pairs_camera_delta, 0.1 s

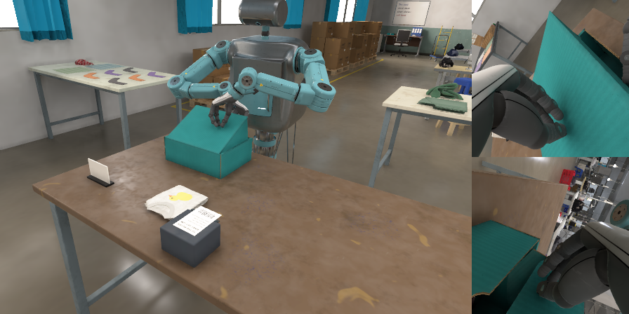R -2 -139 1381, -29 77 -57, 95 16 -28, 4, tips 12 38 123, 21 57 126, 4 57 125. L -63 -135 1287, -12 95 31, 89 24 -40, 5, tips 16 -37 124, 22 -56 125, 4 -57 125. Base. Camera 1395, 3 -91 -42

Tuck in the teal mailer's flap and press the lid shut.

R: position x=-1 y=+3 z=+0 rotation rx=-0.2 ry=+0.0 rz=+0.1 grip=+4 thumb thumb_x=-2 thumb_y=-4 thumb_z=+1 index index_x=+0 index_y=-1 index_z=-1 middle middle_x=+0 middle_y=+1 middle_z=+0 | L: position x=+1 y=+4 z=+4 rotation rx=+0.2 ry=+0.4 rz=-0.3 grip=+1 thumb thumb_x=+0 thumb_y=+0 thumb_z=+0 index index_x=+1 index_y=-2 index_z=+0 middle middle_x=+0 middle_y=+0 middle_z=+1
